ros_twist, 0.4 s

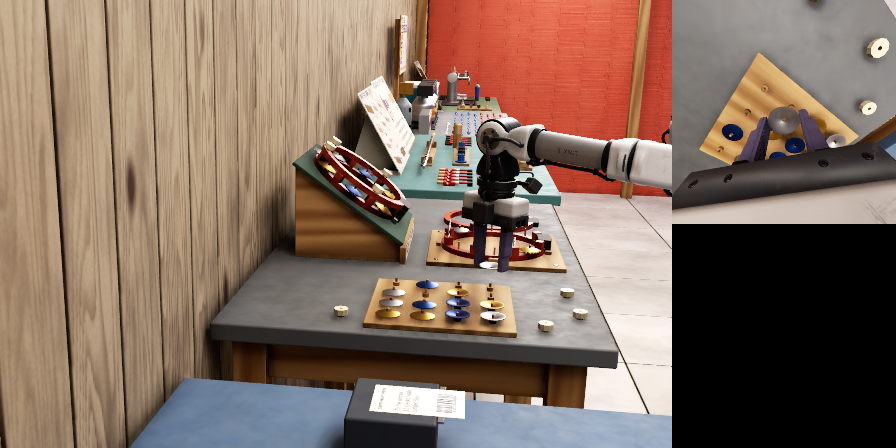R 640 157 78, 1 0 -100, -74 67 -1, 41. Base. Camera 798 1612 490, 8 -97 -23, -100 -9 1

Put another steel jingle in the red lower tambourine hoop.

twist: {linear: {x: 0.037, y: -0.211, z: 0.024}, angular: {x: -0.01, y: 0.01, z: 0.34}}
gripper: {position: 0.036}
cmd_vel: {linear: {x: 0.000, y: 0.000}, angular: {z: 0.000}}
